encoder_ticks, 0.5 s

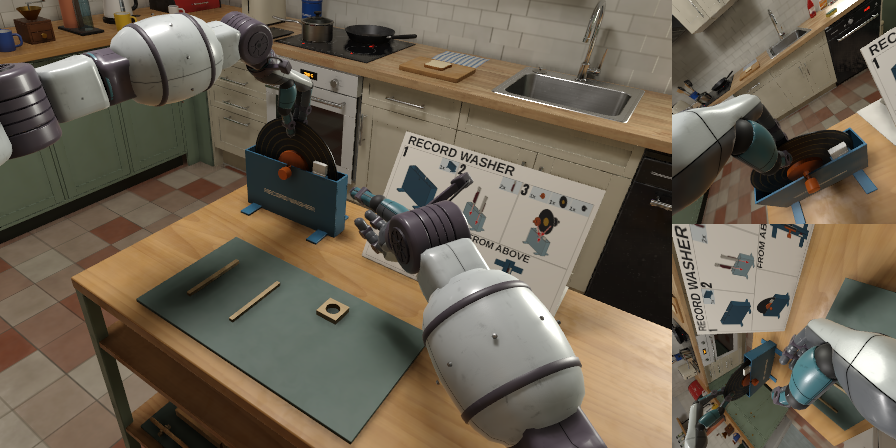R joints 69 24 -57 100 51 -53 159, 782 158 238, 33 94 0, 39 -14 -91, 44, tips 21 26 154, 30 90 155, 6 90 154. L joints 99 45 -76 53 74 -56 12, 967 480 244, 4 -1 -100, -100 -4 -4, 0, tips 20 -46 153, 28 -65 155, 6 -65 154. Torso joints 527. Base. Camera 138 -236 698, 68 48 -55, 60 -80 5
2836,2325,1402,3187,2624,1447,3856,44,21,26,154,30,90,155,6,90,154,3178,2557,1188,2656,2885,1408,2184,0,20,-46,153,28,-65,155,6,-65,154,527,0,0,2048

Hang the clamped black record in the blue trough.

2836,2325,1402,3187,2624,1447,3856,45,21,26,154,30,90,155,6,91,154,3179,2557,1187,2655,2885,1408,2184,23,21,-33,153,29,-80,154,6,-79,154,527,0,0,2048
